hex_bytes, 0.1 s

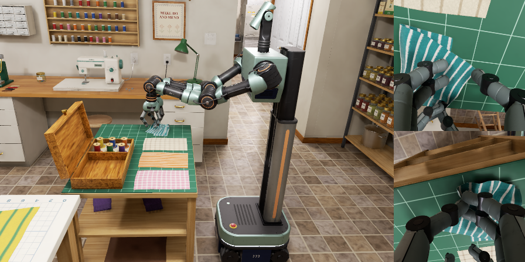R -225 685 1723, -2 99 -15, 99 0 -12, 0, tips 0 3 142, 12 11 145, -12 9 144. L -236 669 1623, -4 100 7, -99 -3 -16, 29, tips 0 24 145, 12 -23 147, -12 -21 146. Base. Camera 1582, 1 40 92, 100 -3 0

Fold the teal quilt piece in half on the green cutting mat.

8058028247E67F0805FFF8008008008008008008008008007F580381680A8087FFC6C8007F580D800800800800800800800800800
